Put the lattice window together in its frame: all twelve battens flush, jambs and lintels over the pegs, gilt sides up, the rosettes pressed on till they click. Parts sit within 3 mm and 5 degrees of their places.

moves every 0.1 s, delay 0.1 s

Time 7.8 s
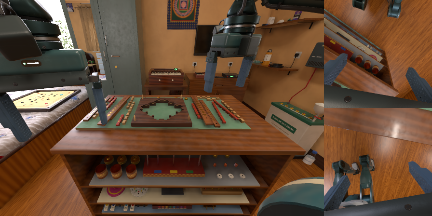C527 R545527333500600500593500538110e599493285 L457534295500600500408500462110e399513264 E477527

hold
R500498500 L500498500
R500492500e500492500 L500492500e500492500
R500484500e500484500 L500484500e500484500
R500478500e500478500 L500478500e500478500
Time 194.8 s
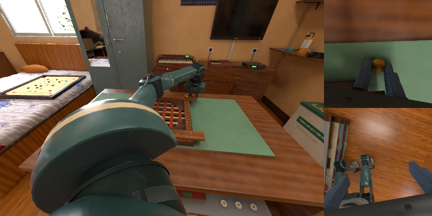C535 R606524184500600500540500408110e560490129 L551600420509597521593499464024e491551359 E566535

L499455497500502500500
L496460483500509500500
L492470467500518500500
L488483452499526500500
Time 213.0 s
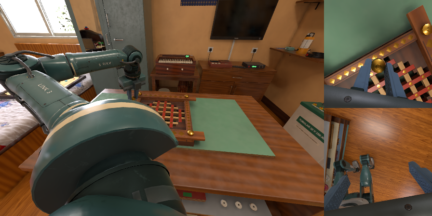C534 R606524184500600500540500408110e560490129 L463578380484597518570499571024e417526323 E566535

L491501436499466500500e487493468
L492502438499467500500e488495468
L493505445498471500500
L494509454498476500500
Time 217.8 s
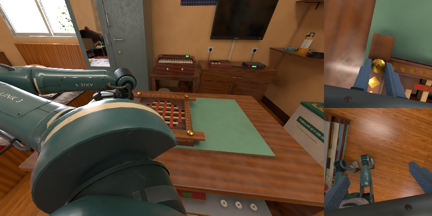C535 R606523184500600500540500408110e560490129 L458589344476597503511500599024e409524303 E566535

hold
hold
hold
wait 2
L500502500
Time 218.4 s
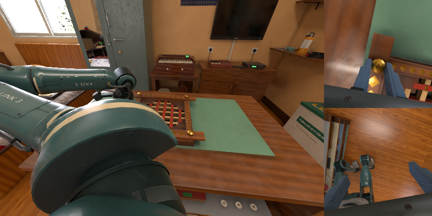C534 R606523184500600500540500408110e560490129 L458589344476597503511500599024e409523303 E566535

L500504500
L500505500
L500506499
L500507500
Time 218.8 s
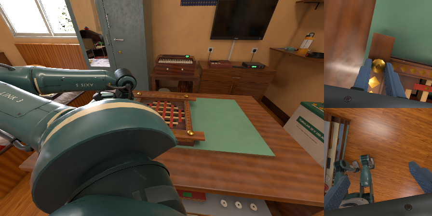C534 R606524184500600501540501408110e560490130 L458590344476597503511500599024e409524303 E566535

hold
hold
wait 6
L500504500
L500502500
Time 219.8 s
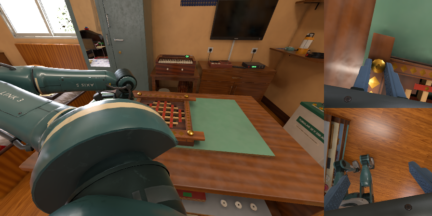C534 R606524184500600501540501408110e560490130 L458590344476597503511499599024e409523304 E566535

L500499499e500503499
L500497499e500503499
hold
hold
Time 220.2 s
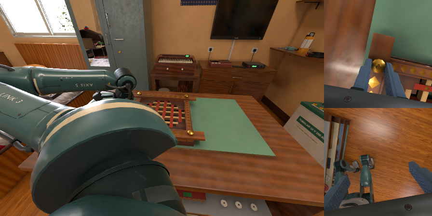C535 R606523184500600500540500408110e560490129 L458589344476597503511500599024e409524303 E566535

L500499500
hold
L500498500
L500491500
L500486500
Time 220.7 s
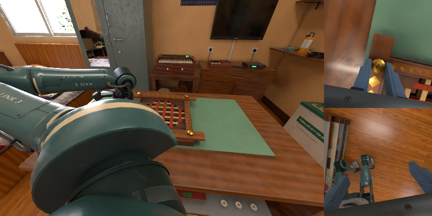C534 R606523184500600500540500408110e560490129 L458588344476597503511500599024e409524303 E566535

L500489500
hold
hold
hold
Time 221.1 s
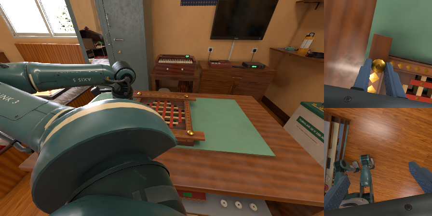C534 R606523184500600500540500408110e560490129 L458584344476597503511500599024e409523302 E566535

hold
L500501500
L500503500
L500505500
L500506500
L500506500
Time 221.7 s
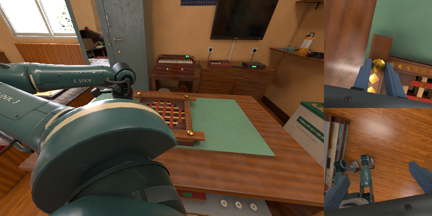C534 R606523184500600500540500408110e560490129 L458586344476597503511500599024e409523302 E566535

L500505500
L500505500
L500505500
L500506500
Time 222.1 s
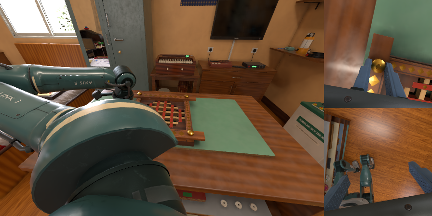C534 R606523184500600500540501408110e560490129 L458588344476597503511500599024e409523302 E566535

L500506500
L500505500
hold
hold
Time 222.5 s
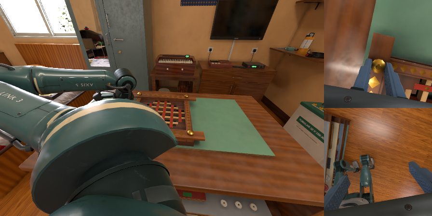C534 R606524184500600501540501408110e560490130 L458590344476597503511500599024e409523303 E566535

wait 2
L499502500
L499499500
L499498499
Le499504499
hold
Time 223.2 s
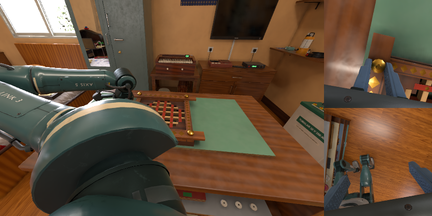C535 R606523184500600500540500408110e560490129 L458589344476597503511500599024e409523302 E566535

hold
hold
L500500500500500500500
hold
hold
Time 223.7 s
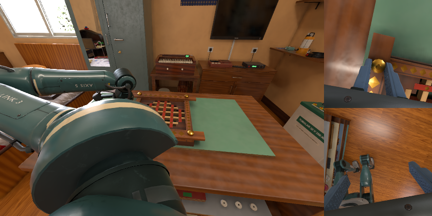C535 R606523184500600500540500408110e560490129 L458590344477597503511500599024e408524303 E566535

hold
L500500499500500500515
L500500500500500500509
L500500500
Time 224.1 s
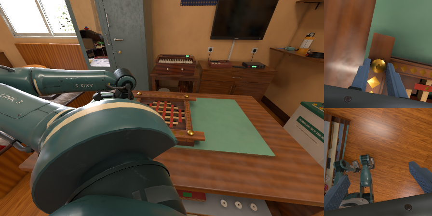C534 R606523184500600500540500408110e560490129 L458590344477597503511500599033e409524303 E566535

hold
L500496500500500500540
L499483500500500500540
L499469500500500501540e498501496
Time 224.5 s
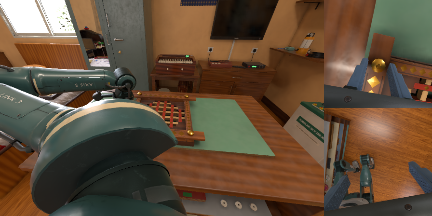C535 R606523184500600500540500408110e560490129 L458588344477597503511500599041e409524303 E566535

L500459500500500501540e498502498
L500454500499500500540e501497500
L500451500499500500540e502491501
L500452500500500500537e504488502
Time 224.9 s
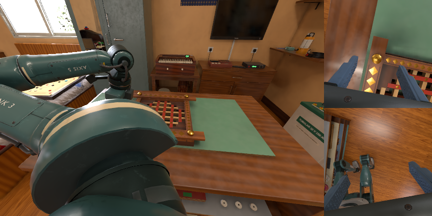C535 R606523184500600500540500408110e560490129 L458570344476597503511500599077e408523301 E566535

L500461500e504489502
L500472500e503492502
L500486500
hold
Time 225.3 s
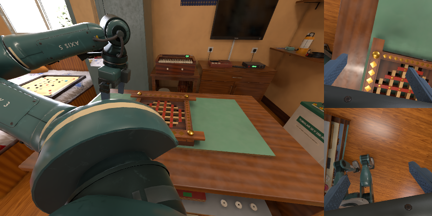C534 R606523184500600500540501408110e560490129 L458555343476597503511500599110e410519302 E566535

L500500500
hold
hold
hold
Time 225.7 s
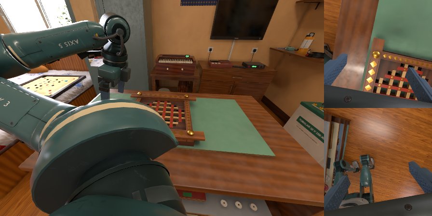C534 R606523184500600500540500408110e560490129 L458555343476597503511500599110e410519302 E566535

hold
hold
hold
hold
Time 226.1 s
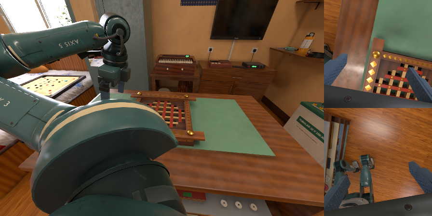C534 R606523184500600500540500408110e560490129 L458555343476597503511500599110e410519302 E566535

done
